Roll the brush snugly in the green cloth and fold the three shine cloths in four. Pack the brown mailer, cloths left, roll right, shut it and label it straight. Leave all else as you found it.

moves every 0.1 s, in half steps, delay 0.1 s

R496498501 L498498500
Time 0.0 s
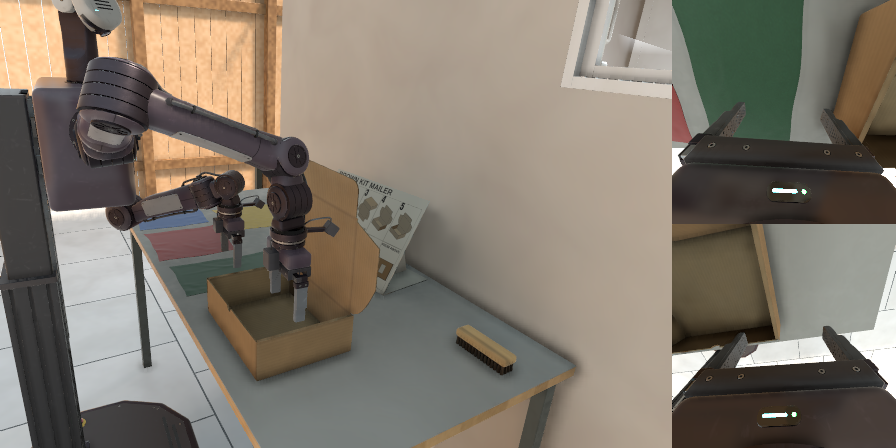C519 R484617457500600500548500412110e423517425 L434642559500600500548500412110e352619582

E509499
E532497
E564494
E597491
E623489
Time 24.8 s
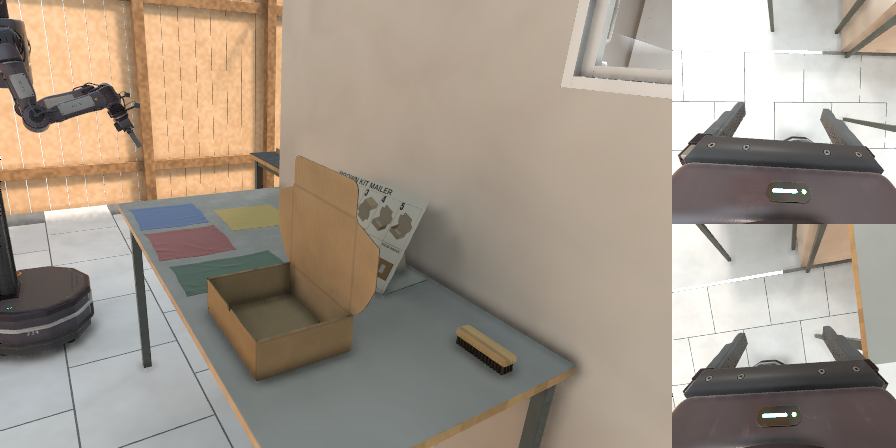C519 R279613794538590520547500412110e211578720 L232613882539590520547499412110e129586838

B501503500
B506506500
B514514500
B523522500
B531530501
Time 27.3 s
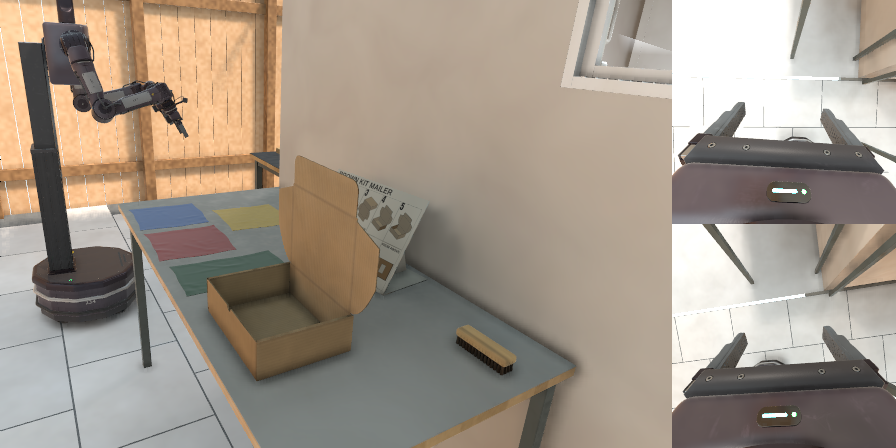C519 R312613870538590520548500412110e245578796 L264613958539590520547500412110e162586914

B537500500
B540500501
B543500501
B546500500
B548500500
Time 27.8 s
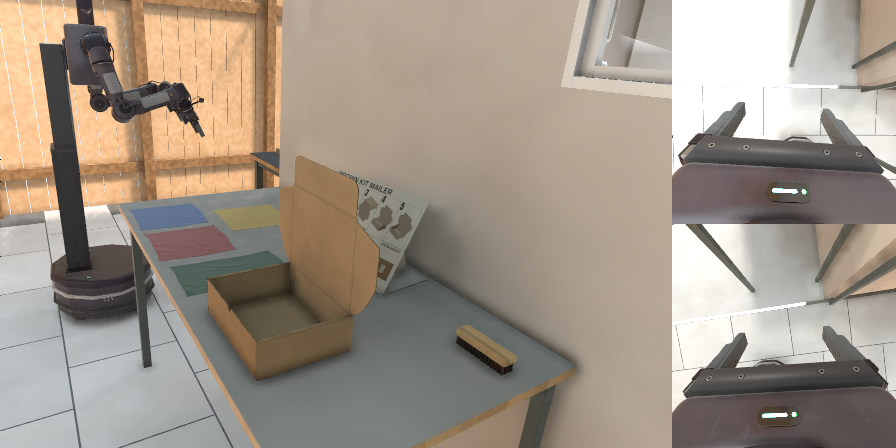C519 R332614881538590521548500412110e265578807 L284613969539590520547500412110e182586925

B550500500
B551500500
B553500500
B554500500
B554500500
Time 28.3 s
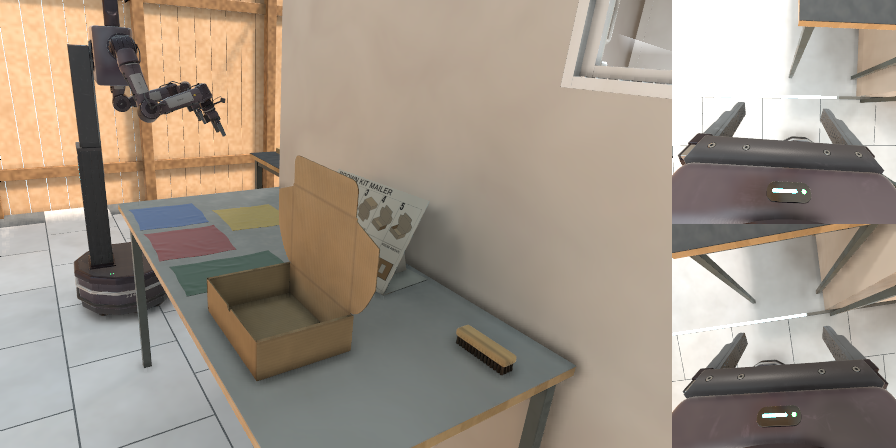C519 R357613894538590521548500412110e290578820 L310613983539590520547500412110e207586938

B554500501
B554500501
B553500500
B552500500
B551500500
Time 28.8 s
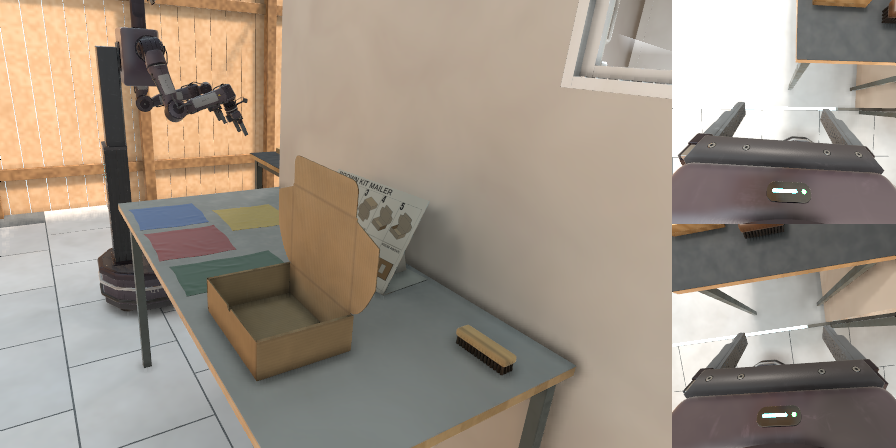C519 R383614909538590521548500412110e316578835 L336613997539590520548500412110e233586952

B549500500
B547500500
B545500501
B542500501
B539500500
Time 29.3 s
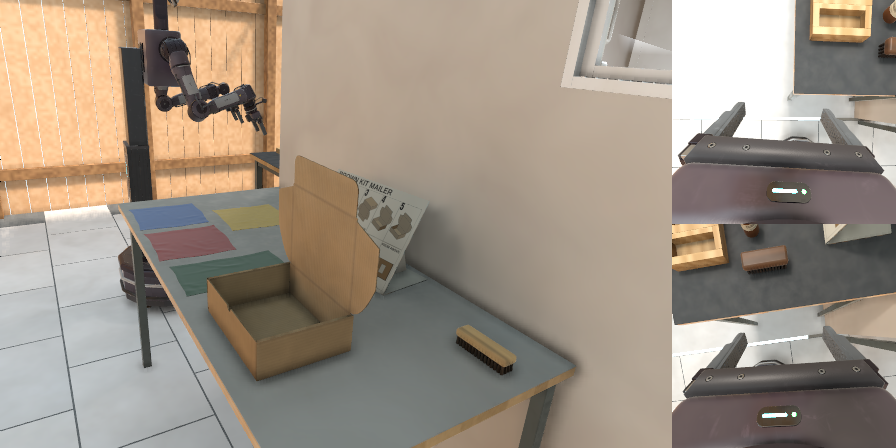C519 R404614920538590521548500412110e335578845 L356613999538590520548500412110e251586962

B536500500
B532500500
B528500500
B524500500
B521500500
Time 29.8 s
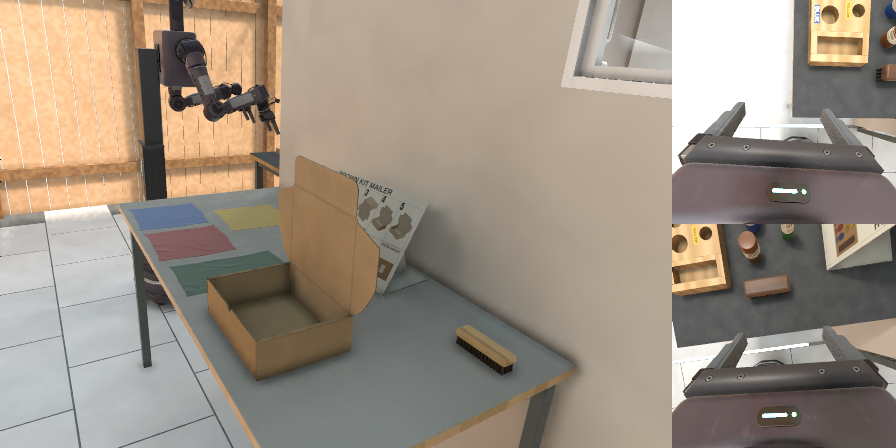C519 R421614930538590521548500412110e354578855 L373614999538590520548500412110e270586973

B516500500
B512500500
B507500500
hold
hold
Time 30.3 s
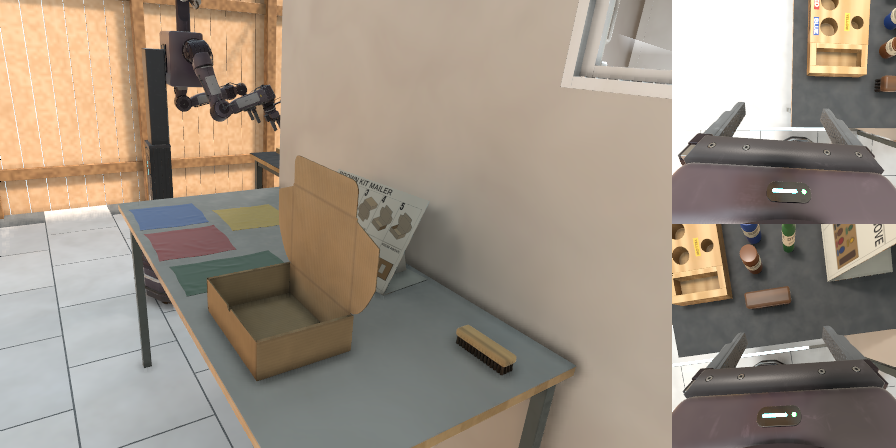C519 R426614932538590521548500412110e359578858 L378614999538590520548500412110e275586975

hold
hold
hold
hold
hold
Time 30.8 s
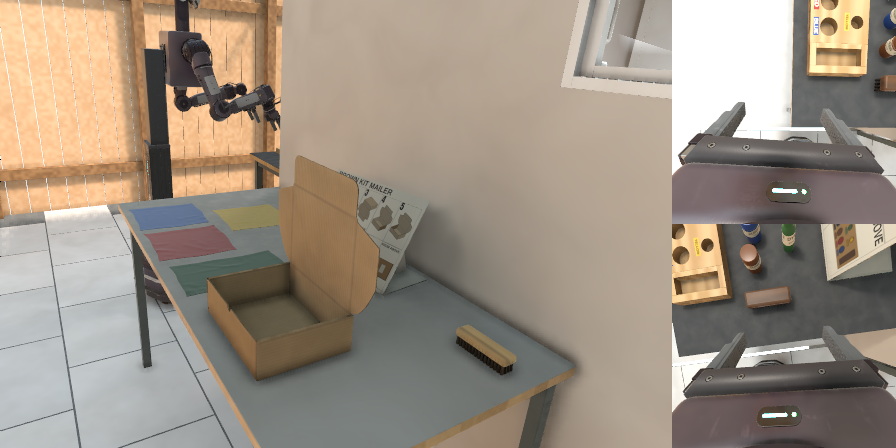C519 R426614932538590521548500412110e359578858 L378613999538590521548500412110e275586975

hold
hold
E494498
E475492
E447484
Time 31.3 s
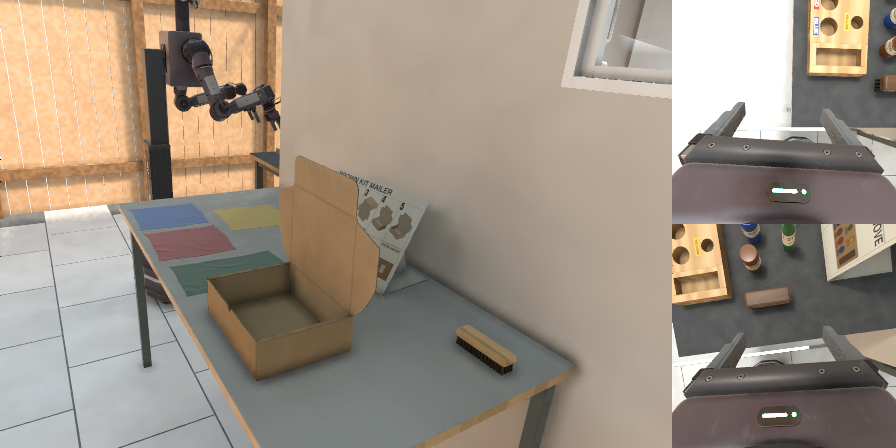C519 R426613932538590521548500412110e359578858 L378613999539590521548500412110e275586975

E415474
E387465
L498498499 E364458
E350453
E344452
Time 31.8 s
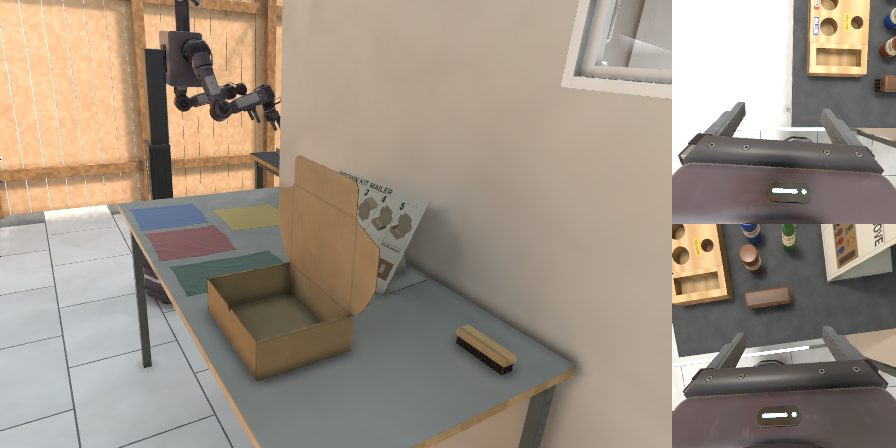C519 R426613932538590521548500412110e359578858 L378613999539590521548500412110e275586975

E349453
E362457
E384464
E412473
E446483
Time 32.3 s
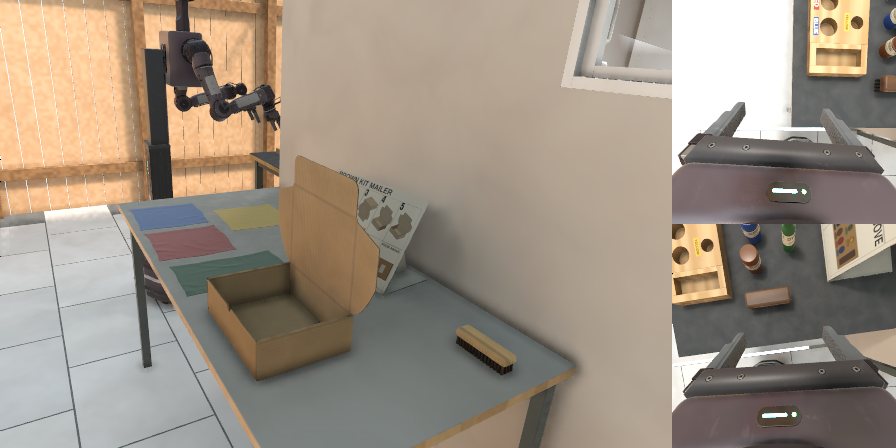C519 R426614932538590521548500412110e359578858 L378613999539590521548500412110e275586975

hold
hold
hold
hold
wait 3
B497500500
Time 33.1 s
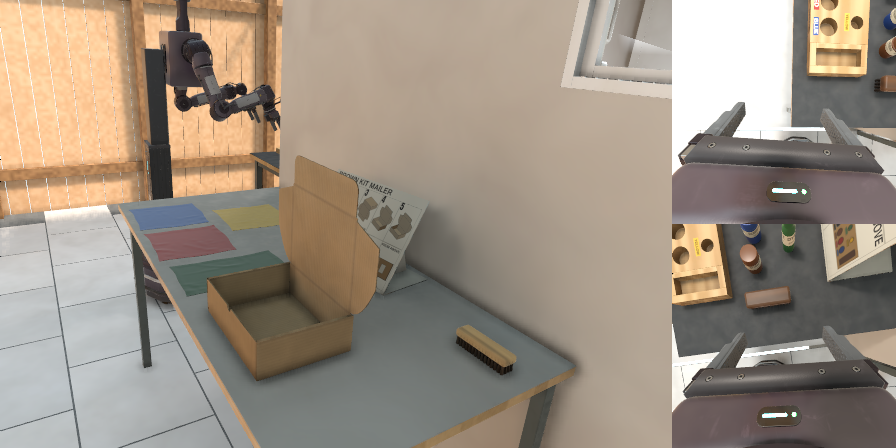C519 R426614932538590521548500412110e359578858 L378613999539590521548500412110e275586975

B491500500
B483500500
B476500500
B469500501
B462500501
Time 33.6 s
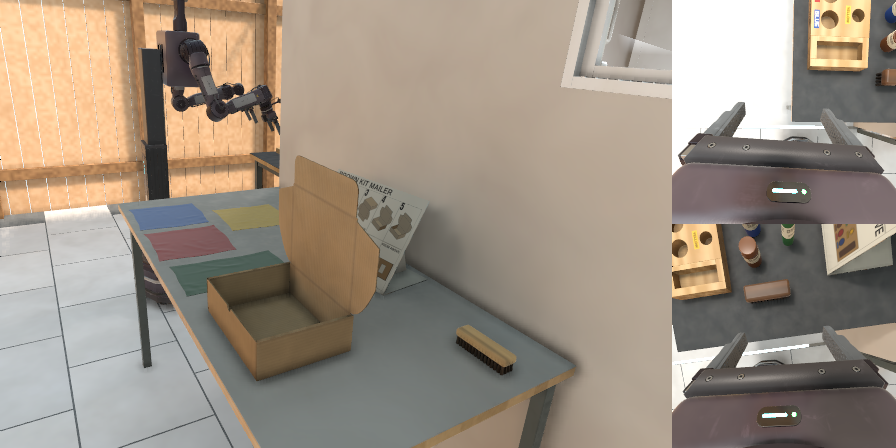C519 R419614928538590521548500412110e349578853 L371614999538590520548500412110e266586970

B456500500
B450500500
B445500501
B441500501
B438500501
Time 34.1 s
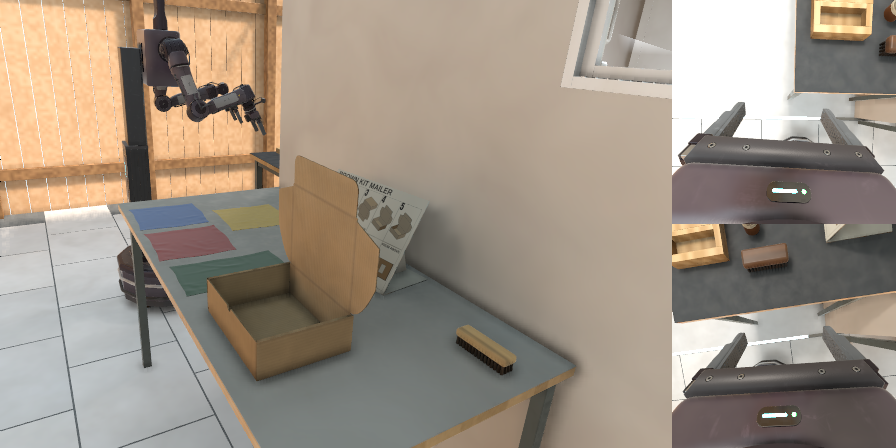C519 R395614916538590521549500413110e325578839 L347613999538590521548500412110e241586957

B435500501
B432500501
B430500500
B429500500
B430500501
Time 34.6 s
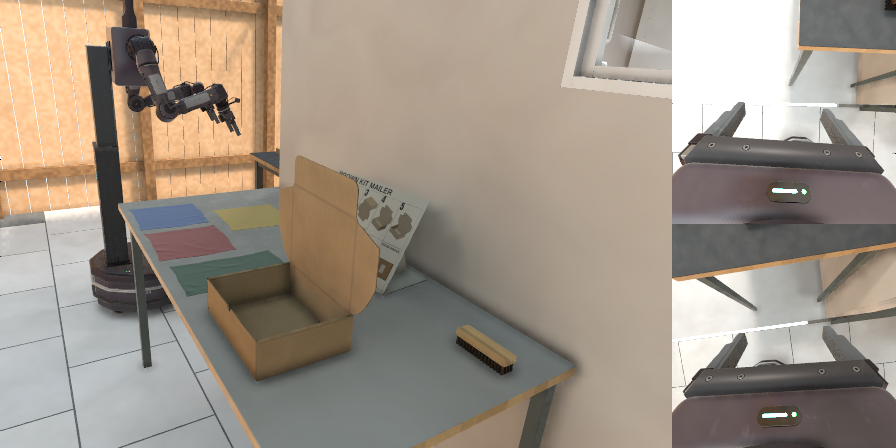C519 R362614898538590521549500413110e292578821 L314613986538590521548500412110e208586938

B431500501
B432500501
B435500501
B438500501
B442500500
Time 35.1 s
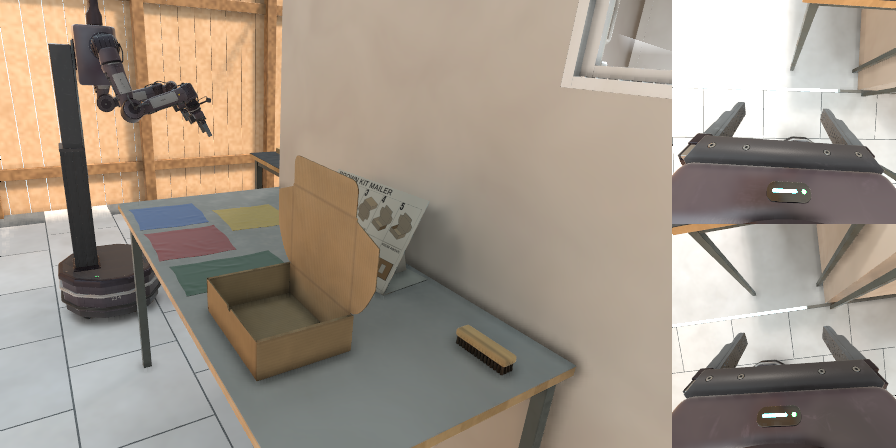C519 R329613880538590521549500413110e260578804 L280613968538590521549500413110e176586921

B446500500
B452500501
B457500501
B464500500
B470500500
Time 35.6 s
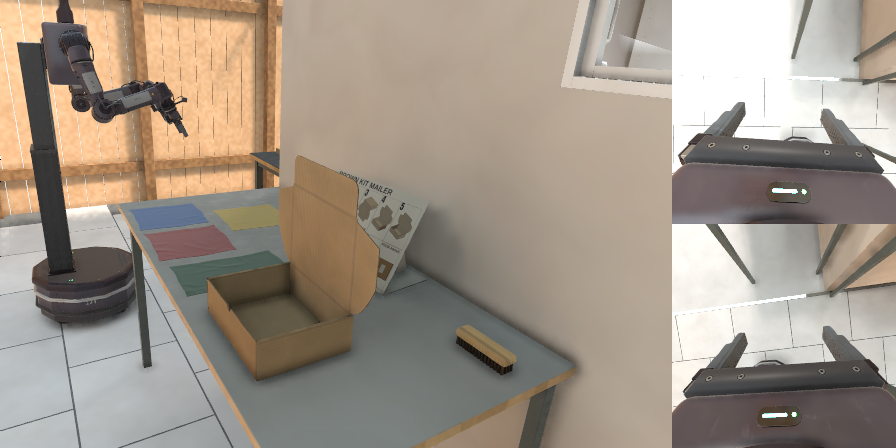C519 R305613867538590521549500413110e238578791 L256613955538590521549500413110e153586908

B477500500
B485500500
B492500500
B496498500
B492492500
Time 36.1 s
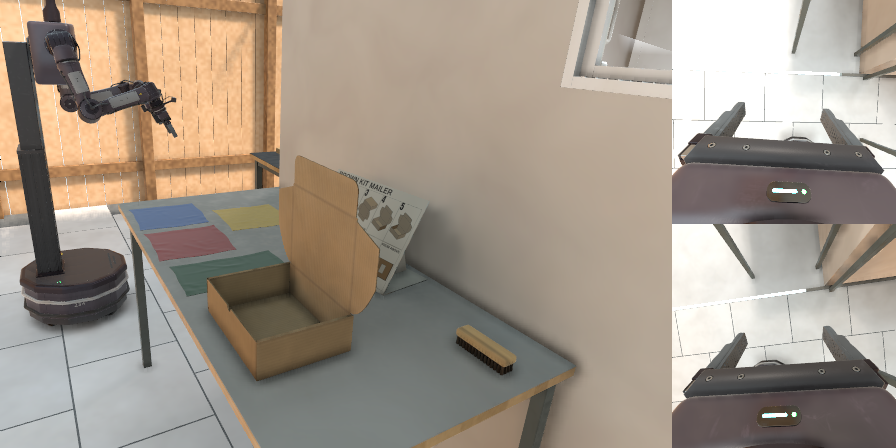C519 R297613863538590521549500413110e231578787 L248613950538590521549500413110e147586904

B484483500
B475475500
B467468500
B460463500
B457458500
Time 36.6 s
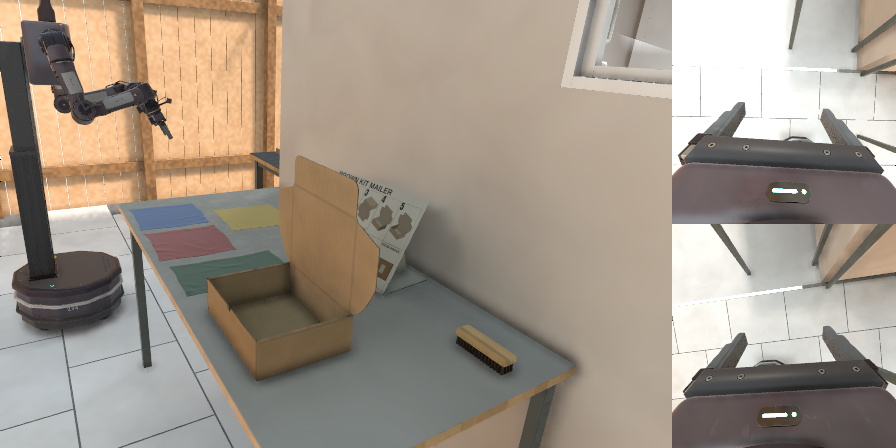C519 R292613846538590521549500413110e225578767 L243613933538590521549499413110e140586884

B455456500
B455456500
B456457500
B459460500
B463464500
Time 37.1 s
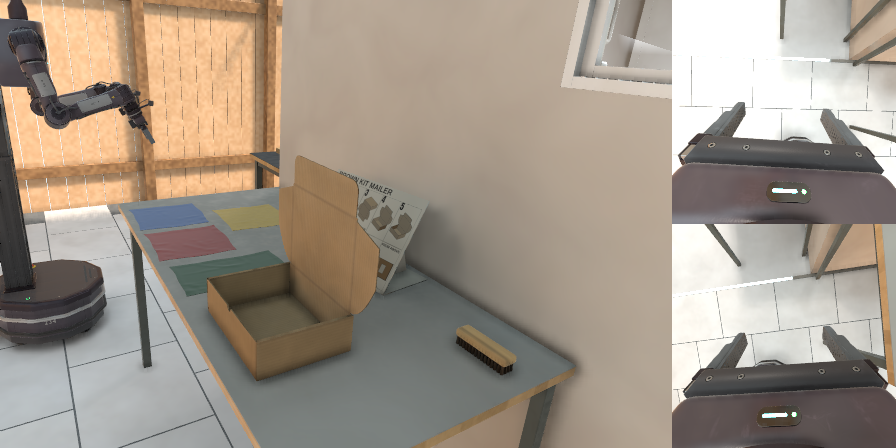C519 R283614813538590521549500413110e216578735 L234613900538590521549500413110e131586852

B469470500
B476477500
B484485500
B493493500
B499497500
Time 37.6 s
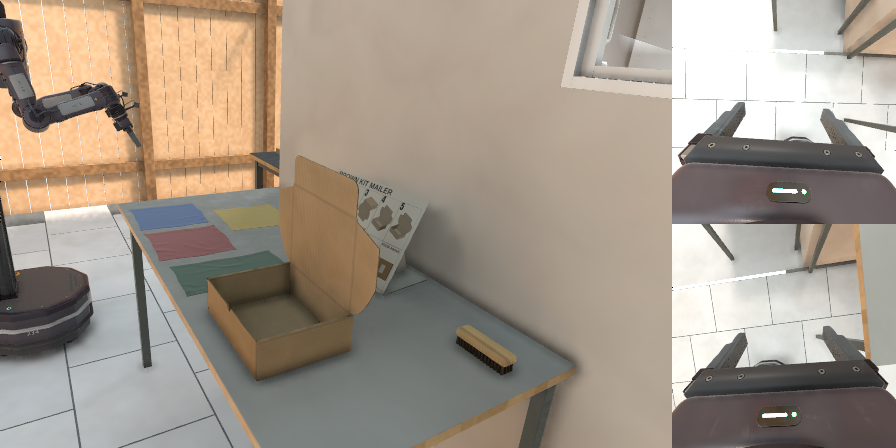C519 R277613794538590521549500413110e212578720 L228613881538590521549500413110e127586836

B501497500
B501493500
B500488500
B499483500
B499480500
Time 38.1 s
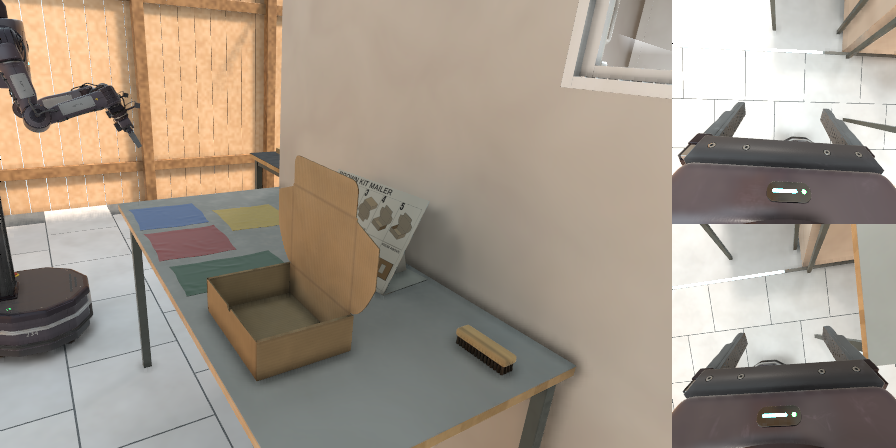C519 R279614792538590521549499413110e214578715 L230614880538590521549499413110e129586832

B500477500
B500474501
B500471501
B500469500
B500465500
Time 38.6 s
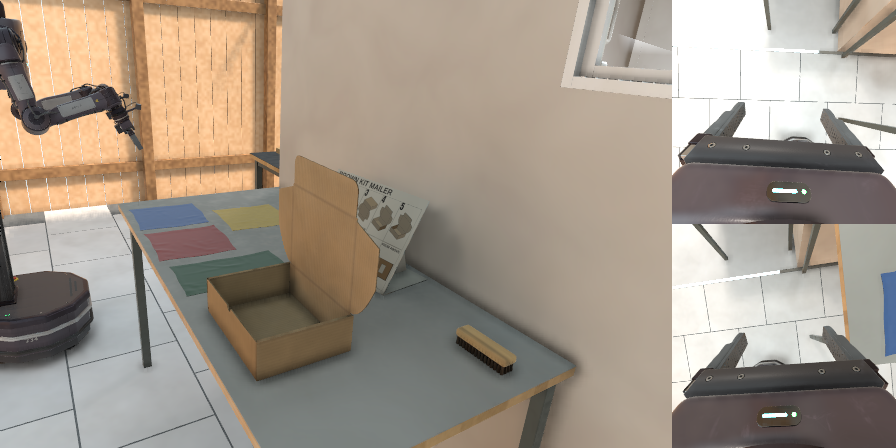C519 R286614780538590521549500413110e221578702 L237614867538590521549499413110e136586819

B500462500
B500458501
B500456500
B500453500
B500451500
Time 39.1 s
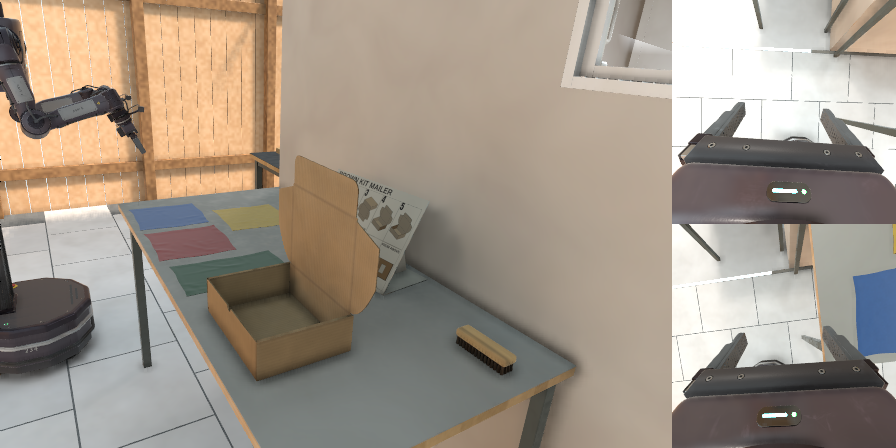C519 R297613760538590521549500413110e233578682 L248613847538590521549500413110e148586798

B500449501
B500446501
B500444501
B500442500
B500440500
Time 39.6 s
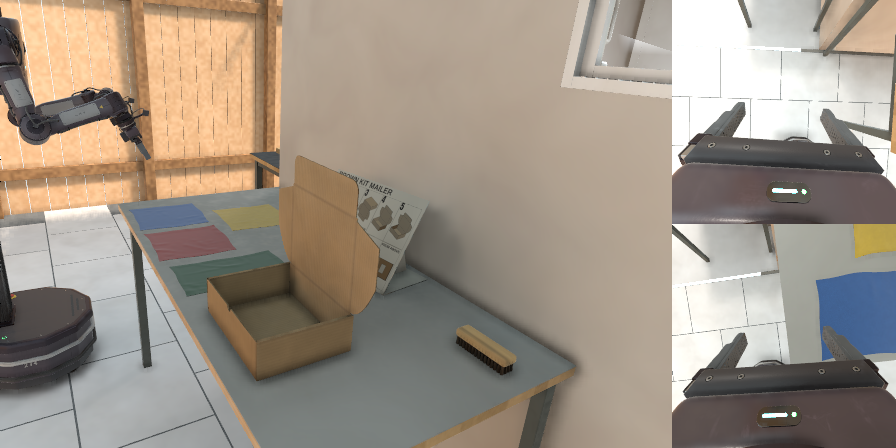C519 R312613734538590521550500413110e248578656 L262613822538590521549500413110e162586772

B500439500
B500438501
B500436501
B500435501
B500434500
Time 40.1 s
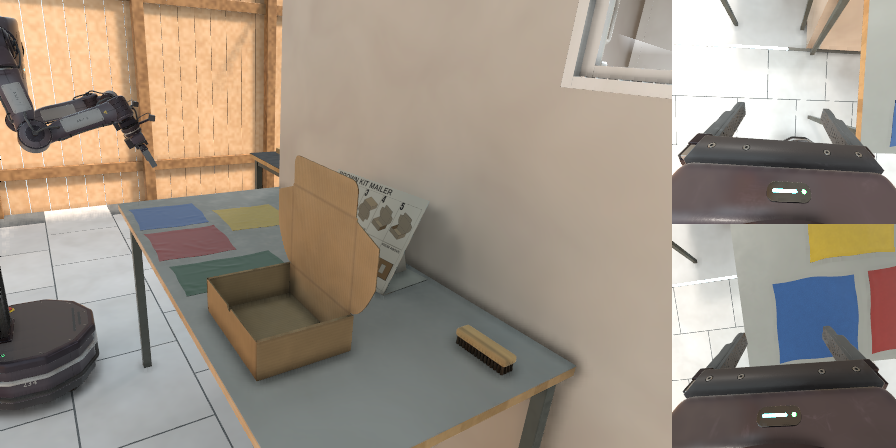C519 R329613705538590521550500413110e265578626 L279613792538590521549500413110e180586742

B500434500
B500433501
B500433501
B500433501
B500434500
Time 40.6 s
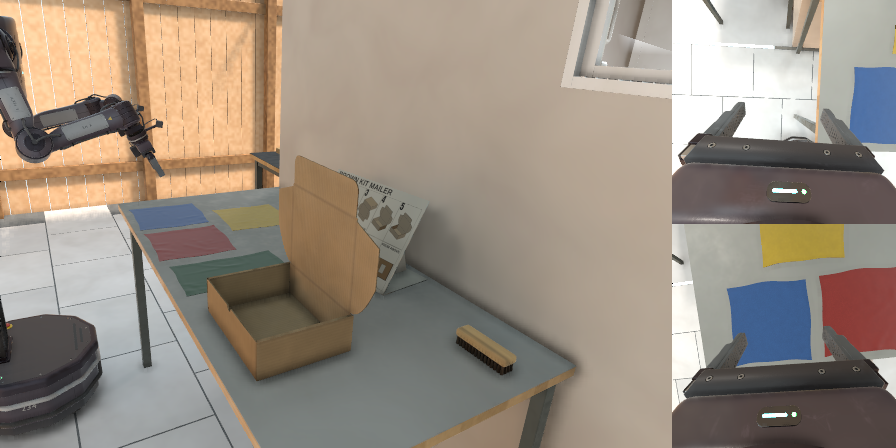C519 R347614673537590521550500413110e284578594 L297613760538590521549500413110e198586710

B500434500
B500435500
B500435501
B500436501
B500437501
